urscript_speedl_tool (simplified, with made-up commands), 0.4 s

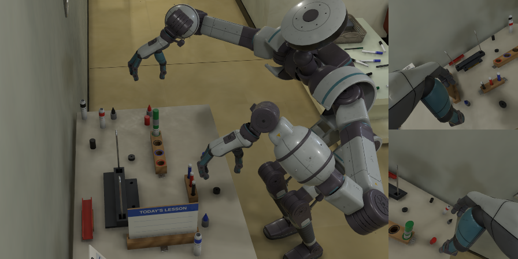R -141 1134 1778, -3 100 -4, -99 -3 -11, 85, tips 22 5 153, 34 109 155, 9 111 154. L 132 1147 1239, 0 100 0, 98 0 19, 84, tips 22 -5 153, 34 -108 155, 9 -111 154. Base. Camera 1384, 2 62 78, 100 -4 0

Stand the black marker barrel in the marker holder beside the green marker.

right: speedl(in_tool([-0.032, 0.137, 0.059, -0.09, 0.06, 0.68]), a=5)
right: rq_move(141)
right: set_thumb([0.000, 0.029, 0.000])
right: set_index([0.000, -0.035, 0.000])
right: set_middle([0.000, -0.035, 0.000])
left: speedl(in_tool([0.164, -0.094, 0.121, 0.01, 0.00, 0.47]), a=5)
left: rq_move(142)
left: set_thumb([0.000, -0.029, 0.000])
left: set_index([0.000, 0.035, 0.000])
left: set_middle([0.000, 0.035, 0.000])
set_base([0.000, 0.000, 0.000])
